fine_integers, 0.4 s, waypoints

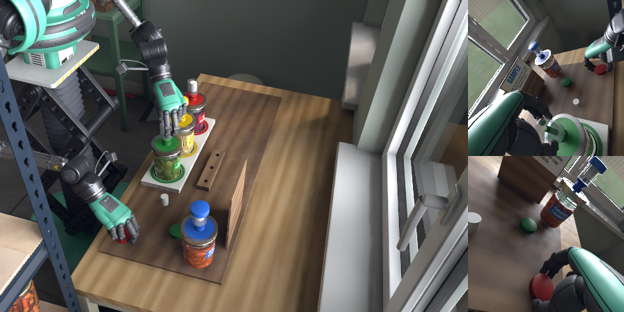R 394 -420 25, 3 -1 -100, 97 -26 3, 40, tips 15 19 125, 24 73 126, 6 74 126, -10 40 66, -21 40 60. L 421 -155 196, 0 0 -100, -70 71 0, 31, tips 15 -24 124, 24 -70 125, 6 -70 125, -10 -43 56, -22 -42 51. Base. Camera 806 -1078 963, -14 74 -65, 97 25 7
39435,-42008,2499,24679,19000,332,3967,1507,1885,12472,2367,7346,12583,643,7359,12572,-994,4023,6608,-2144,3954,5959,42083,-15511,19639,-11916,29028,-58,3141,1493,-2356,12410,2382,-7038,12544,605,-6955,12523,-1029,-4316,5596,-2204,-4194,5102,0,0,0

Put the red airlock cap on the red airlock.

39443,-42028,2458,24682,19000,324,2290,1706,3875,11950,2259,6589,12345,643,6687,12230,-994,4023,6309,-2096,3955,5651,42110,-15403,21448,-11888,29060,6,3852,1488,-2059,12417,2356,-7359,12545,608,-7250,12524,-1042,-4346,5580,-2165,-4192,5104,-3,-2,1
